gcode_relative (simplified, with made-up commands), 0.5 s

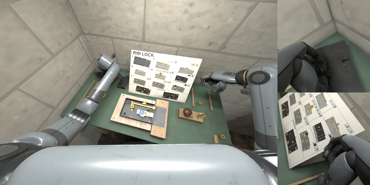R 422 -393 1031, 1 1 -100, 86 50 1, 23, tips 17 19 108, 26 73 108, 6 44 75, -13 40 67. L 666 258 901, 18 -13 -97, -37 -93 5, 2, tips 16 -32 108, 25 -56 110, 6 -45 64, -13 -42 57. Base. Camera 121 0 1453, 55 -1 -84, -1 -100 0

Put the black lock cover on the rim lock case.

T1 G91 G1 X0.0 Y0.0 Z0.0 A0.0 B0.0 C0.0 S22.5
T2 G91 G1 X-74.7 Y-20.4 Z10.7 A-0.5 B0.5 C-27.7 S0.0
